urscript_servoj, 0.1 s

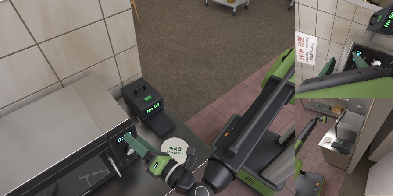R joints -88 375 -90 -89 -30, 336 890 1217, 100 -2 0, -1 -50 -87, 66. Torso joints 718. Camera 60 1042 1749, 51 -44 -74, -72 -68 -10
servoj([-1.5368, 0.375, -1.5668, -1.5550, -0.5214])
rq_move(102)
set_torso([0.718])

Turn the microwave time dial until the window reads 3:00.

servoj([-1.5371, 0.376, -1.5577, -1.5553, -0.5215])
set_torso([0.690])
